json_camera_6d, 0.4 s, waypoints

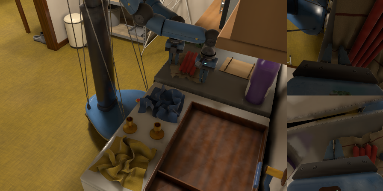R 292 -83 1183, 0 74 67, -89 -31 34, 7. L 166 -190 1326, 0 75 67, 96 19 -22, 23. Base. Camera 1610, 0 -74 -67
{"right": {"position": [0.292, -0.083, 1.183], "rotation": [-0.460, 0.594, -0.660, -0.888, -0.312, 0.338], "gripper": 0.007}, "left": {"position": [0.166, -0.190, 1.326], "rotation": [0.295, -0.637, 0.712, 0.955, 0.194, -0.222], "gripper": 0.023}, "base": [0.000, 0.000, 0.000]}

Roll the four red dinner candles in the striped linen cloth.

{"right": {"position": [0.293, -0.083, 1.183], "rotation": [-0.460, 0.594, -0.660, -0.888, -0.312, 0.338], "gripper": 0.004}, "left": {"position": [0.169, -0.188, 1.328], "rotation": [0.295, -0.638, 0.711, 0.956, 0.197, -0.219], "gripper": 0.017}, "base": [0.000, 0.000, 0.000]}
